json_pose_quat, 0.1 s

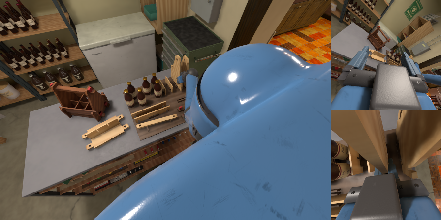R 524 -672 109, 55 -22 -80, -37 -93 0, 16. L 313 343 444, 86 -50 -13, -36 -76 53, 94. Base. Camera 79 -50 878, 37 -39 -84, -72 -69 0
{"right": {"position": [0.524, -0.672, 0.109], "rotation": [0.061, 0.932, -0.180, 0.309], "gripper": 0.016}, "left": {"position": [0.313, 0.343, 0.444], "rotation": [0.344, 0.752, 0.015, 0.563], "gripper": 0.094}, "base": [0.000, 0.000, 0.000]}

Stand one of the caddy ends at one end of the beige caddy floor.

{"right": {"position": [0.525, -0.664, 0.121], "rotation": [0.060, 0.930, -0.180, 0.314], "gripper": 0.000}}
